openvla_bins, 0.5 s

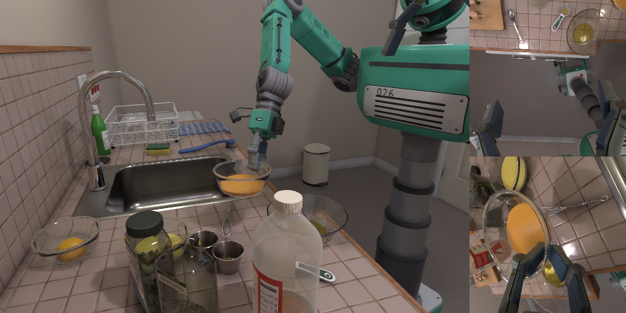R 47 24 733, -25 96 -15, 43 25 87, 6. L 283 -144 433, 3 94 35, -49 -29 82, 116. Base. Camera 1327, -3 -94 -35

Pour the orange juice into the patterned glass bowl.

224 132 115 128 106 109 0 129 128 127 128 128 128 255 128 128 128
